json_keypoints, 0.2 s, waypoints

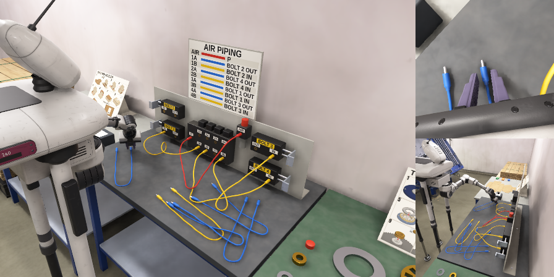R 713 413 879, 28 41 -87, 82 -58 -1, 23. Base. Camera -150 -853 1705, 69 57 -46, 65 -76 4
{"arm": {"points": [678.9, 364.0, 982.9, 694.9, 425.6, 879.0, 730.3, 400.7, 878.7]}, "base": [0.0, 0.0, 0.000]}

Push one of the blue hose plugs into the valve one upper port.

{"arm": {"points": [682.6, 368.5, 969.0, 698.6, 430.1, 865.0, 734.0, 405.2, 864.7]}, "base": [0.1, 0.0, 0.000]}
